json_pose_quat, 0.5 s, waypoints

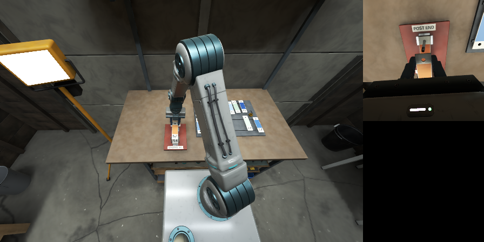R 474 176 117, -7 7 -100, 0 -100 -7, 35. Base. Camera -4 148 794, 59 -2 -81, -3 -100 0
{"arm": {"position": [0.474, 0.176, 0.117], "rotation": [0.035, -0.999, -0.001, 0.035], "gripper": 0.035}, "base": [0.000, 0.000, 0.000]}

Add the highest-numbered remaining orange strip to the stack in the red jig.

{"arm": {"position": [0.490, 0.177, 0.107], "rotation": [0.034, -0.999, -0.001, 0.036], "gripper": 0.029}}
